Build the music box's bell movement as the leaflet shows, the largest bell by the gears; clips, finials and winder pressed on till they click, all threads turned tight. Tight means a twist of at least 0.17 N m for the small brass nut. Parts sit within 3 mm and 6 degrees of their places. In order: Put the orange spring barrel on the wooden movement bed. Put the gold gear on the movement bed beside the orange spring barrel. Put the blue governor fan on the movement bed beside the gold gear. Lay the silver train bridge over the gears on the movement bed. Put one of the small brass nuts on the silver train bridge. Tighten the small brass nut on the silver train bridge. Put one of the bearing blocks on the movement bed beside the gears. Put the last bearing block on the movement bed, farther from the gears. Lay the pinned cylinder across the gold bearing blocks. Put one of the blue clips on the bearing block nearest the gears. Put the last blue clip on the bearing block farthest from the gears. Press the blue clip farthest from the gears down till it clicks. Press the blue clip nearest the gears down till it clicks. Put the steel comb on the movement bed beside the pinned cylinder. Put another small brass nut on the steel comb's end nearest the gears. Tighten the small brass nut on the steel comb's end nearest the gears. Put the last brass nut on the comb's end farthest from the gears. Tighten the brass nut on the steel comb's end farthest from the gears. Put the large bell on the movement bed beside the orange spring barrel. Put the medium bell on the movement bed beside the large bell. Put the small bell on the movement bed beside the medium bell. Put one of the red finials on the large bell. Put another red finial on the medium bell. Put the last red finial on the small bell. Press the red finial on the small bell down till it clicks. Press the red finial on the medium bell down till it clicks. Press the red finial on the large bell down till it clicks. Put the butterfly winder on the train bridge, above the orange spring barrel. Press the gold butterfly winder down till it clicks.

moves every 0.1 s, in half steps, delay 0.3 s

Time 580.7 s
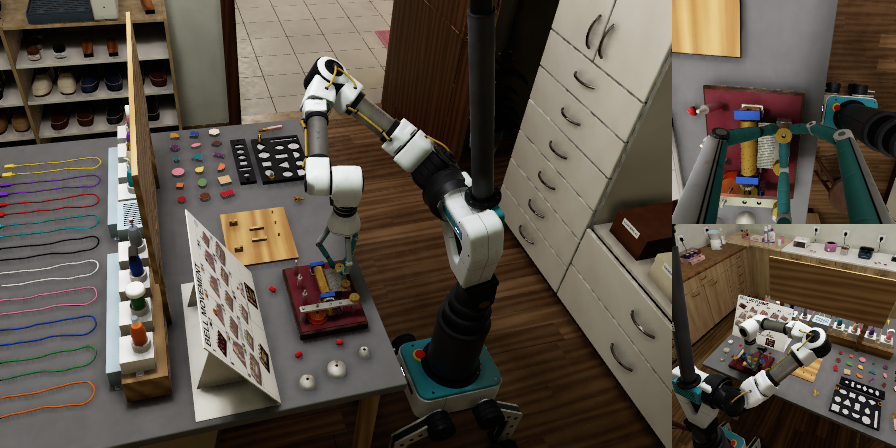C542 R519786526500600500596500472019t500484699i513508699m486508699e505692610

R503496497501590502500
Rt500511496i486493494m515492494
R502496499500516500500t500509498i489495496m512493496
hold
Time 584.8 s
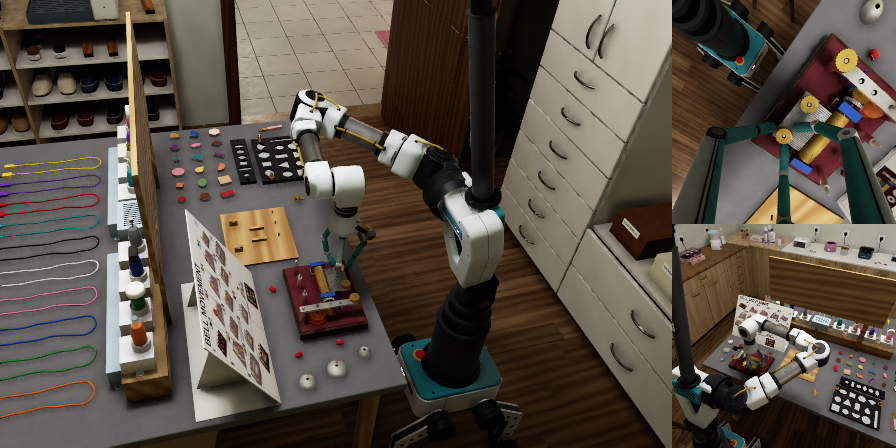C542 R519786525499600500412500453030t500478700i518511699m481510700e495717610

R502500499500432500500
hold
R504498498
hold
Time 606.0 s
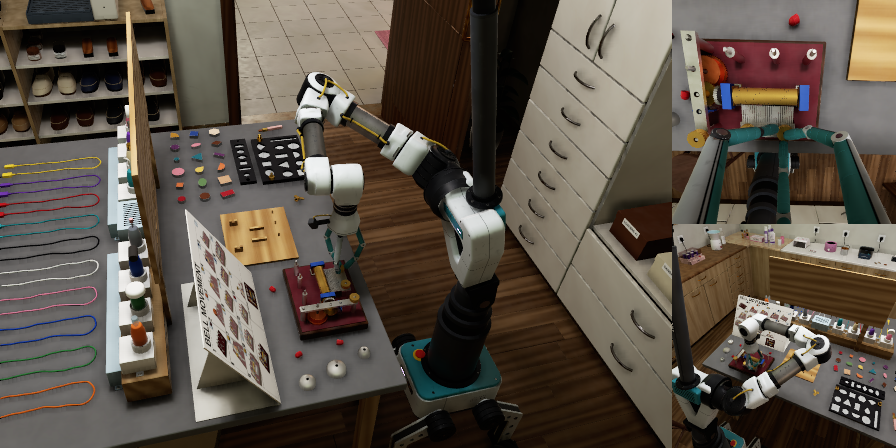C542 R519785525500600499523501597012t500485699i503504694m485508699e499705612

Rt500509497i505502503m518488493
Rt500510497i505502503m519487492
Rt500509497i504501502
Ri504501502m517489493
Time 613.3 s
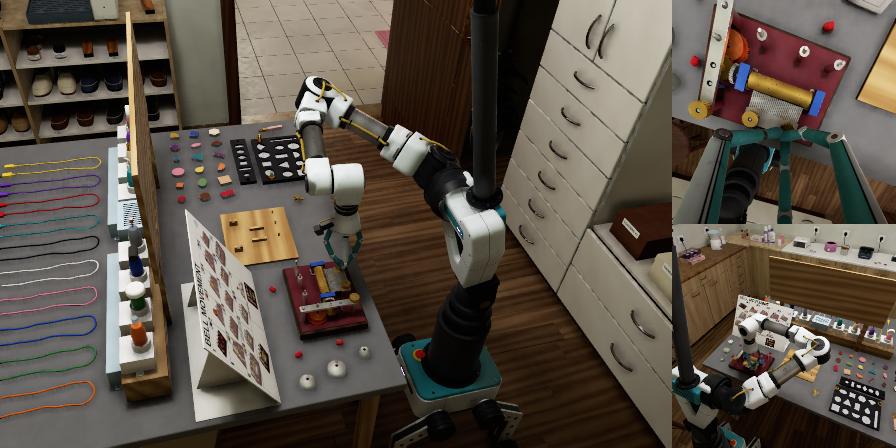C542 R520785525501600499491501600000t500492696i499501693m492506697e498708611

R499510498501448502500t500501500i523510509m497502501
R499510498500452500500i527511509m502499499
Ri530512510
R497510499500490500500i533512510
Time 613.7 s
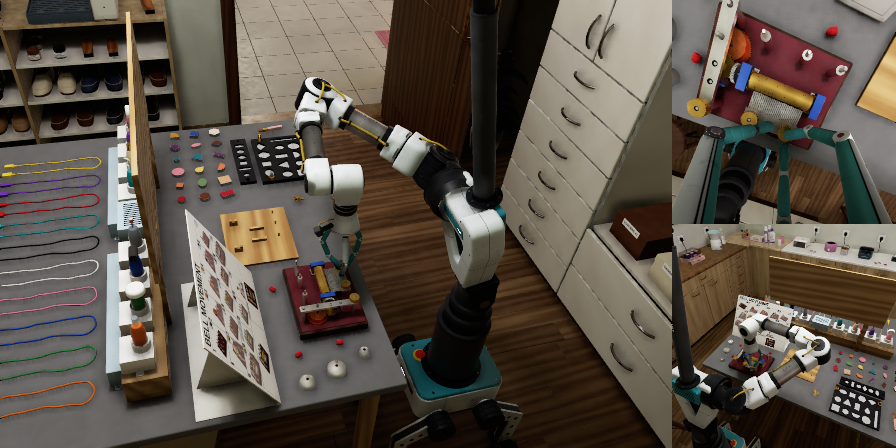C542 R519785525500600499487501599023t500476700i504505693m480511700e498709611

Ri536513511
Ri538514511
Ri541516511
Rt500506500i513504508m504498500
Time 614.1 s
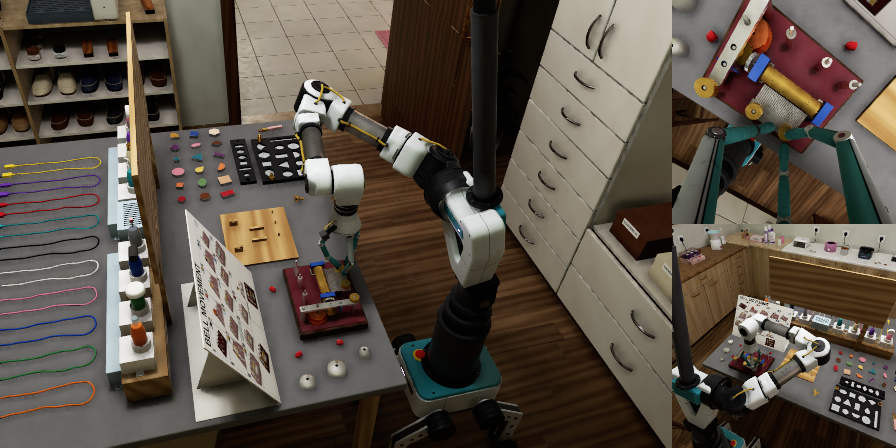C542 R520785525500600499464501593022t500478700i505506694m481511700e497710611

Ri507501506
Rt500506500i506501505m504498500
Rt500504500m504498500
Rt500502499i509502505m502499499
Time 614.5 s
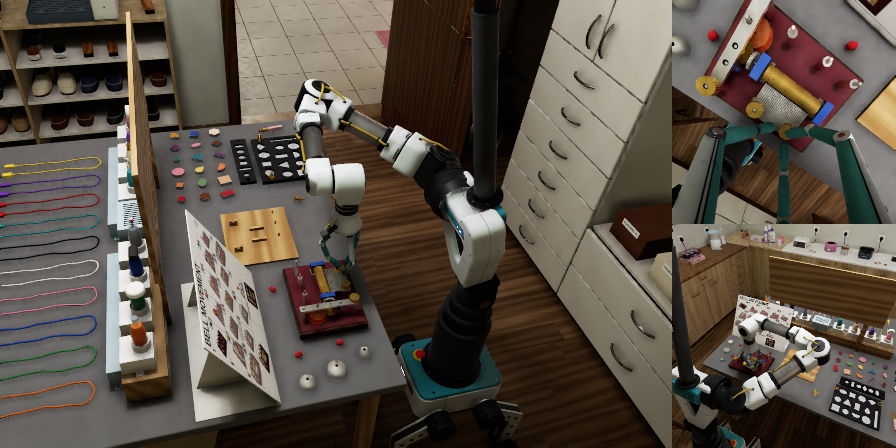C542 R520785525500600499464501593021t500479700i506506695m481511699e497710611

Rt500509497i500497502m512493496
Rt500516493i491491497m521488491
Rt500520492i486488494m526486488
Rt500516494i491492497m522488491
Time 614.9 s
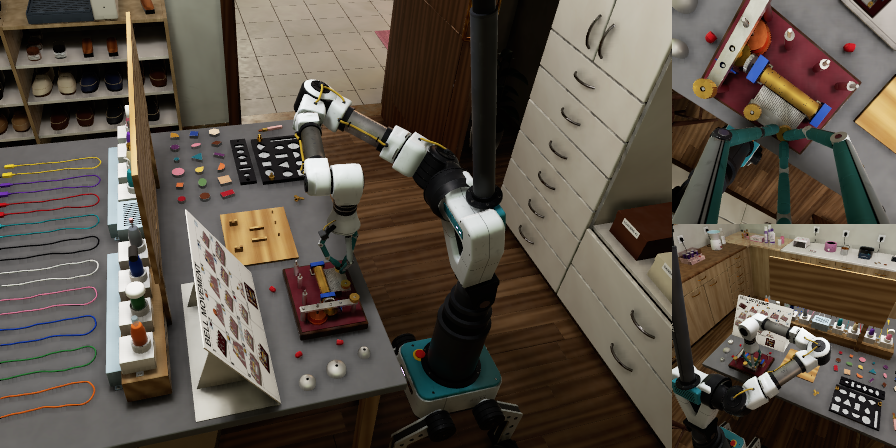C542 R519785525500600499464501593013t500485700i502505694m484509700e497710611

Rt500506499i499496500m514492495
Ri498496500
Rt500507498i497495499m514492496
Rt500508497i495494498m515491495
Rt500509497i494494497m516491494
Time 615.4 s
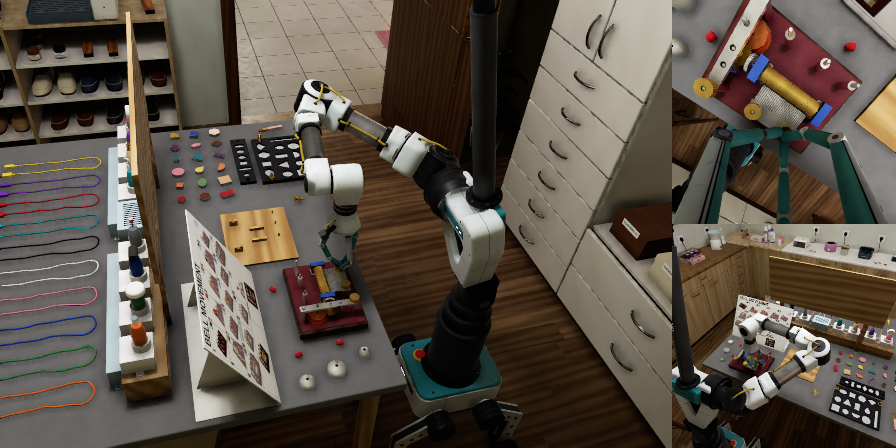C542 R519785525500600499464501593004t500491697i499502694m488507697e497710611

Rt500511496i493493496m518490493
Ri492492496m519489493
hold
hold
R501498497500500500500
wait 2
R499500498i496496498
R502498499500500500500
hold
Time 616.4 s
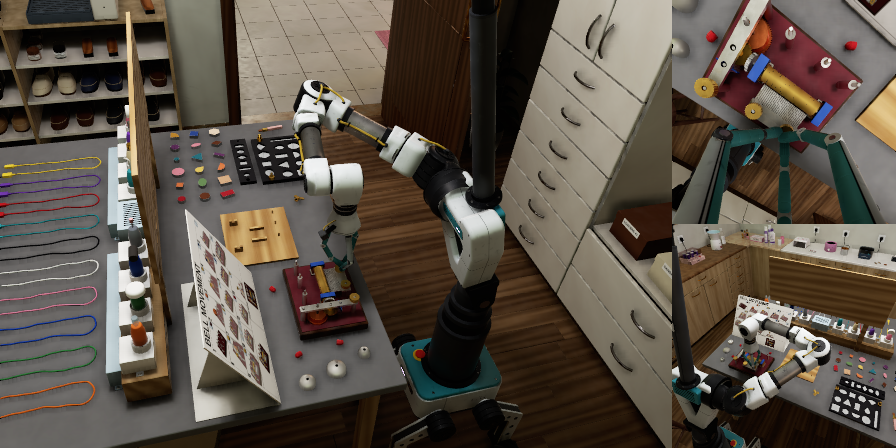C542 R519785525501600500464501593005t500491697i495499693m489507698e497710611

hold
hold
hold
R502498499500500500500
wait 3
R497506497501496502500
R494514496500494504500t500508498i500499500m511491495
R494514496500490504500t500498501i511505504m501497499
R494514496499490503500t500489503i521511507m492503502
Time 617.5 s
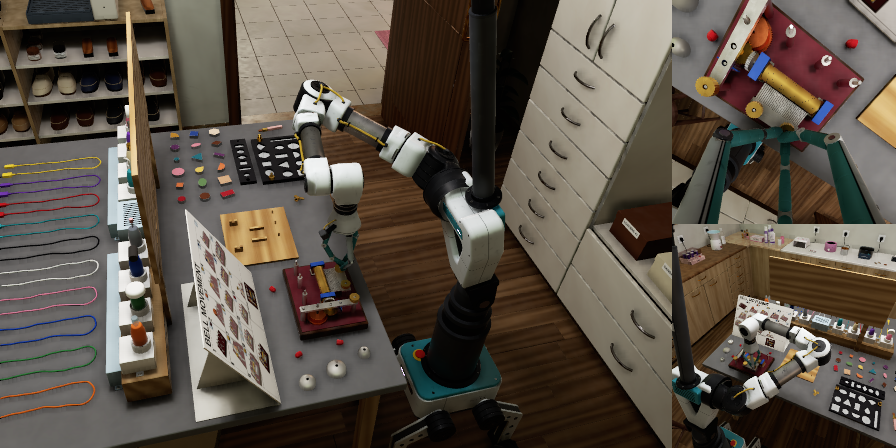C542 R520784525502600500465501594004t500491697i495498692m492507697e498710611

Rt500486503i523512507m490504502
R495514498500492500500t500484504i518509505m489505503
R499514498502470499500t500488502i519509505m491505502
R499510498501448502500t500498500i523511508m498501501
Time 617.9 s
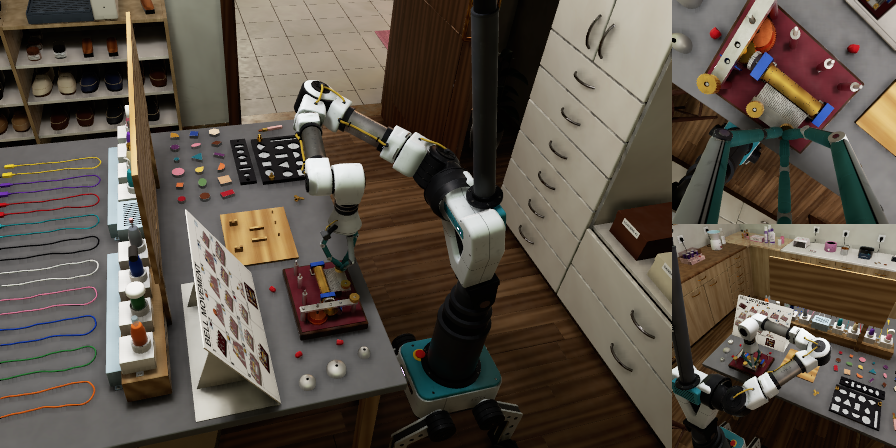C542 R520785525500600499461501592003t500491696i501502695m490507697e497710611

R499510498501452502500t500502500i526512509
Rt500503500i528513510m502499500
Rt500502500i530514511
Ri532515511
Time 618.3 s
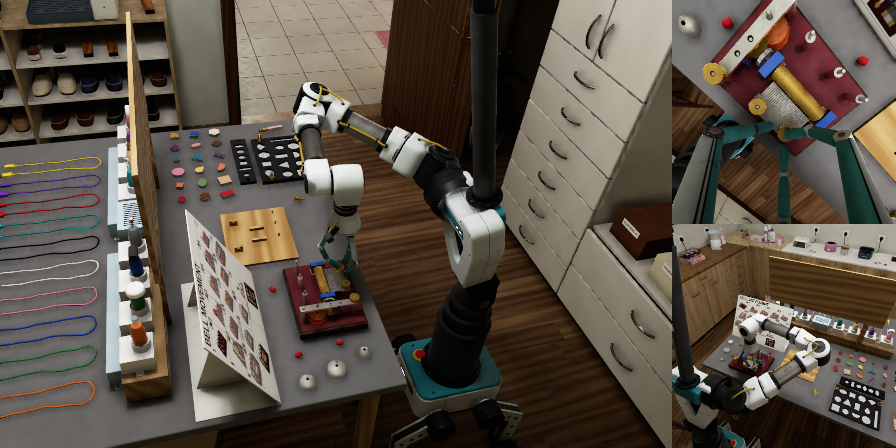C542 R519785525501600499448501585025t500475700i505505693m479512700e497712611

Ri534516511
Ri536516510
Rt500506500i511504507m505497500
Ri505502505
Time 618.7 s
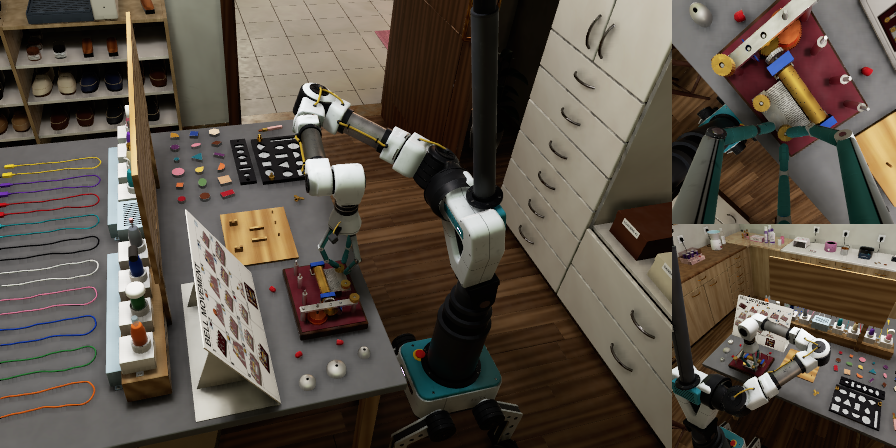C542 R519785525500600499438500578024t500478700i508506695m480511700e497712611

Rt500506500i503501504m505497500
R502514499t500501499i507503504m503499499
Rt500508497i498498501m513493495
Rt500518493i486491496m525486489
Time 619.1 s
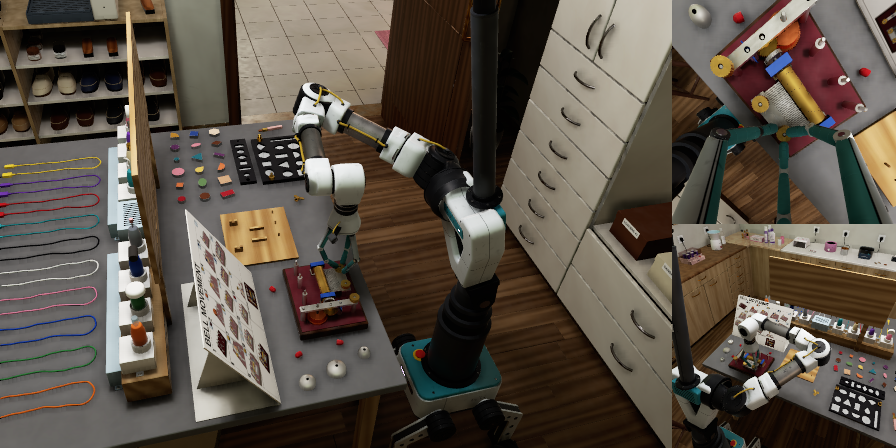C542 R519785525499600499438500578017t500483700i507505695m483509700e497712611

Rt500525490i476486490m534481483
Rt500517494i485491495m526485489
Rt500511496i496496498m520487492
Rt500512496m520486492
Ri502500501m521485491
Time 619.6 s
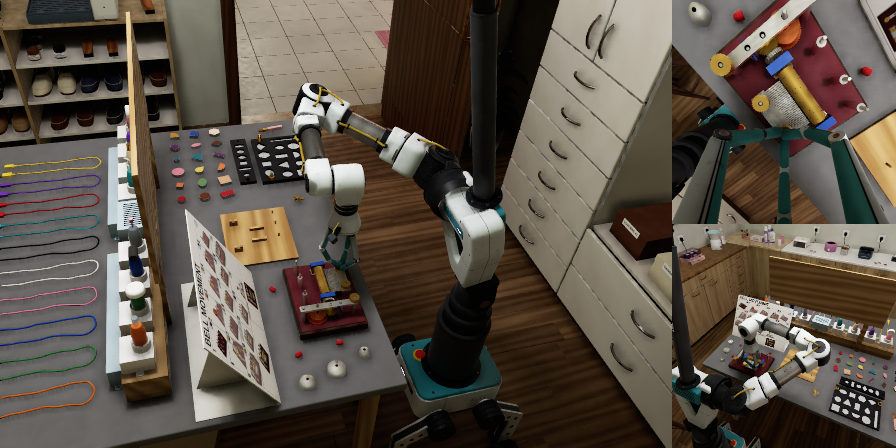C542 R519785525500600499438500578004t500491696i497500692m489508697e497712611

Rt500511496i504501502m519487492
Rt500509497i506502503m517488494
Rt500508498i507503504m515489495
Rt500507498i508503504m514489495
Rm514490495
Rt500506498
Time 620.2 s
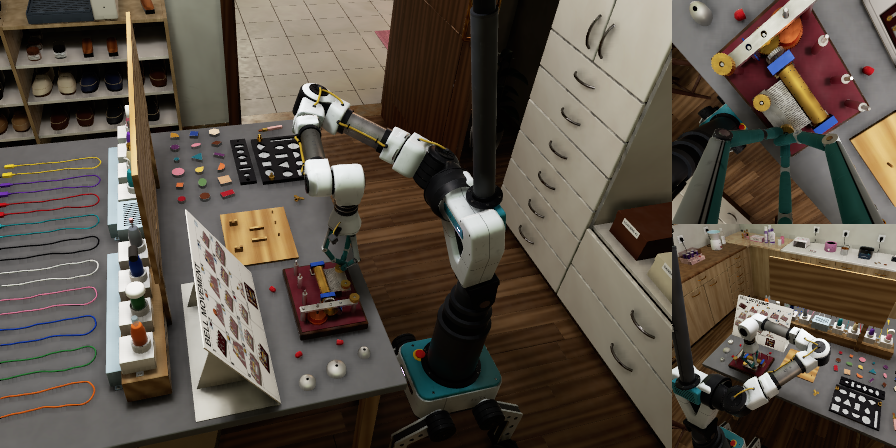C542 R520785525500600500438500578009t500492696i490496689m490508697e496713611

hold
Rt500507498
hold
Rt500508498i504501502m515489495
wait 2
R501500497500500500500
hold
R501500497
hold
R502498499500500500500
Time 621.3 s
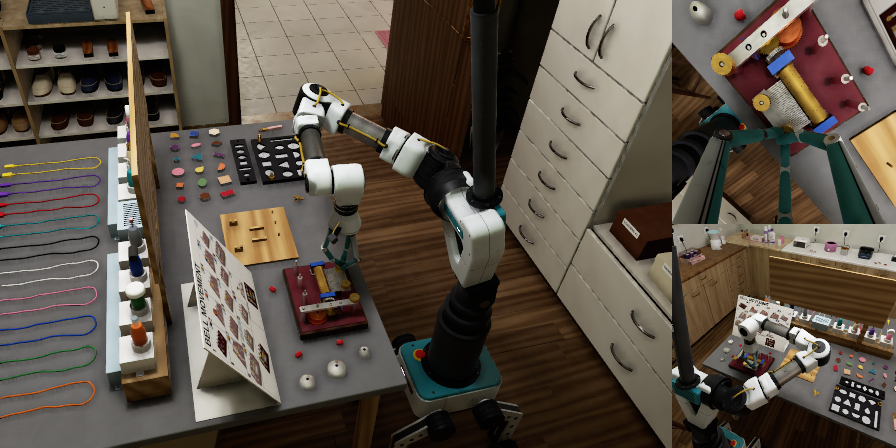C542 R519785525501600500438500578007t500491696i492498691m490508697e497713611

R501498497
hold
hold
R502498499
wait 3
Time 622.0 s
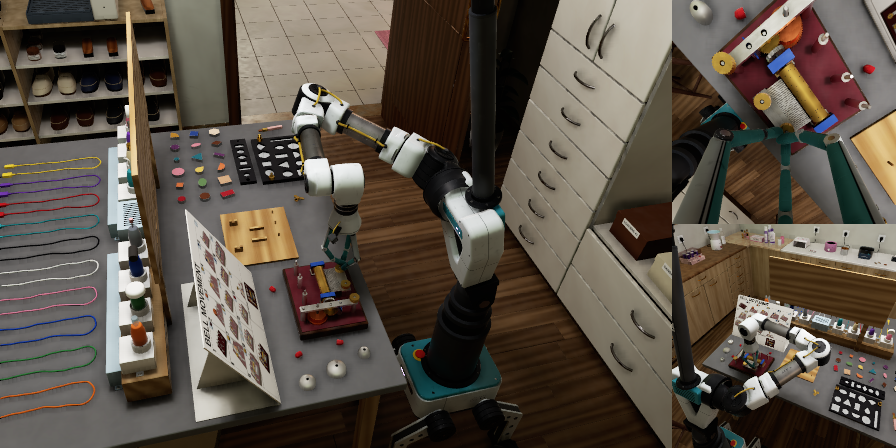C542 R520784526501600500438501579005t500492697i493498691m492508698e497712611

R498506494500498500500t500507497i505501502m512490494
R493512494499496503500t500503499i509503504m507493496
R492514492499492503500t500494501i518509507m497498500
R492514492499492503500t500488503i525513508m490503502
Rt500486504i525513509m489504503
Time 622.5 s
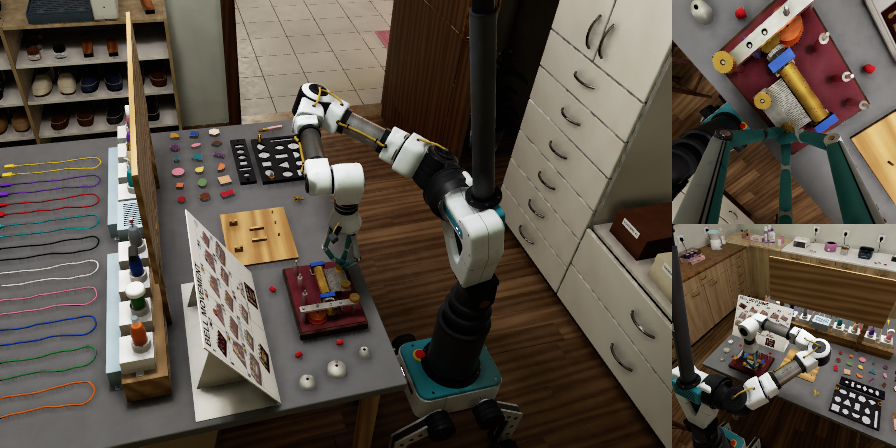C542 R520784526501600500438501578005t500492696i493498691m493508697e497712611

R498512494500492500500t500484504i517508505m489505503
R499512498500470500500t500494501i518508506m489506504
R499512498500448500500t500500499i521509507m489506504
R499510498500452500500i523510508m498501500
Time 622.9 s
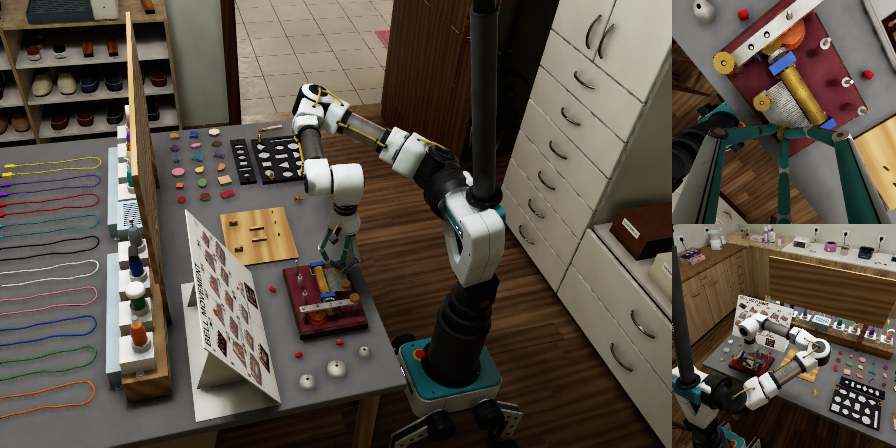C542 R519785525500600500435500576015t500479700i505505694m487507697e496713611

R501510497t500502500i526511509m503499499
R501510497500488500500i529512509m504498499
Ri531513510
Ri532514510
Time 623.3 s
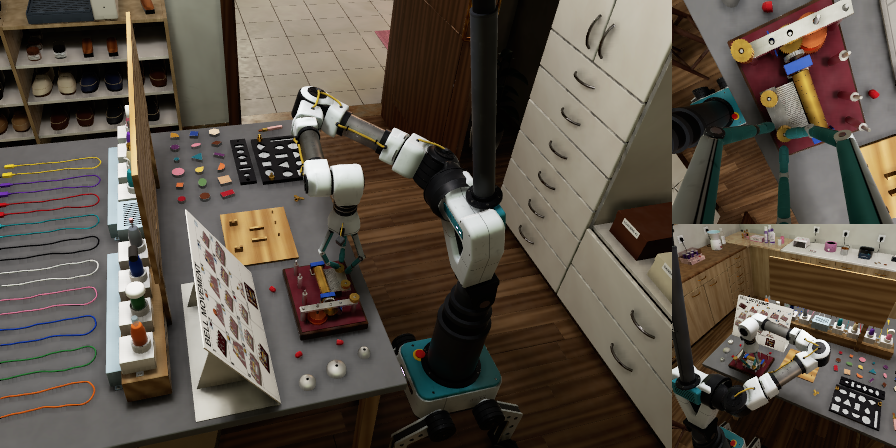C542 R519785525500600500420500560026t500477699i506506694m477513701e496715610

Ri533514510
Rt500505500i510504507m504497500
Ri505501505
Rt500506500i503501504m504497500
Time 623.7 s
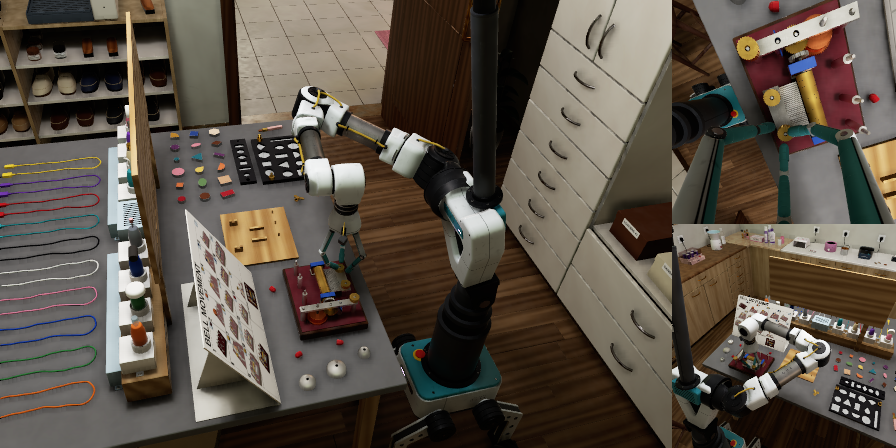C542 R519784525500600499417500556025t500478700i510507695m481511700e496715610

Rt500505500i503501504m501500500
Rt500503499i504501503m505498498
Rt500506497i499498501m511495496
hold
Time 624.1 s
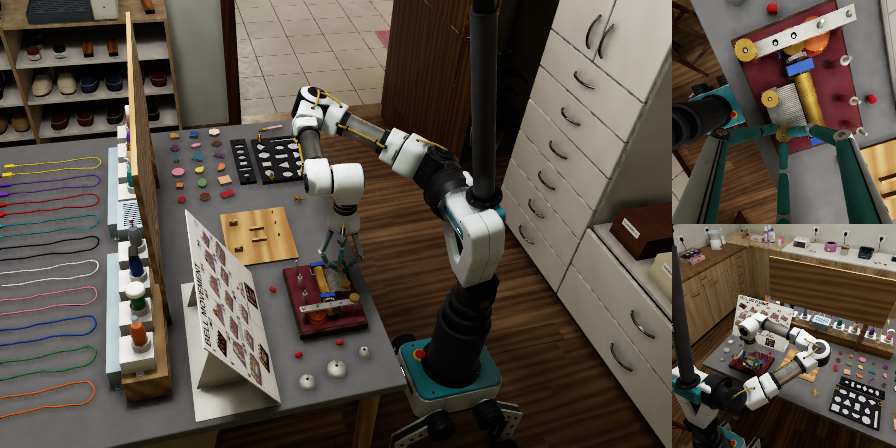C542 R519784525500600499417500556018t500484700i508506695m483509700e496715610

Rt500506498i498497501
Ri498498502m510495498
hold
hold
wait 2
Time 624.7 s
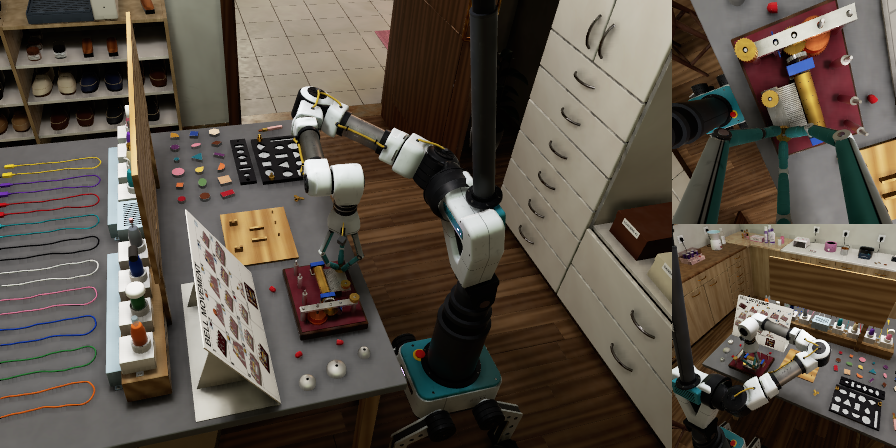C542 R519785525500600499417500556012t500488698i507505695m484508699e496715610

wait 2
R504508498
R504502498
R504496498
R504492498
R503492497t500503499i497498499m508496497
Ri497498498m509495496
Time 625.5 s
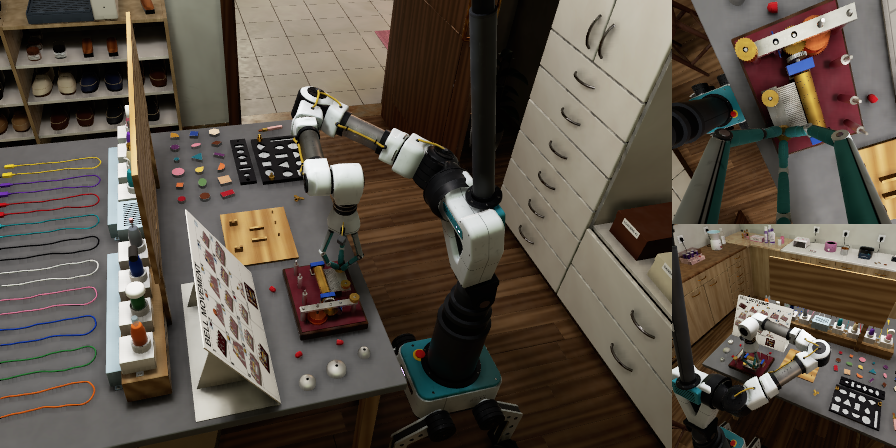C542 R519784525500600500417500556009t500490697i507504696m487507699e496715610

Rt500503499i496498498m511494496
Rt500504499i495497499m507496498
Rt500494503i507504504m494504504
hold
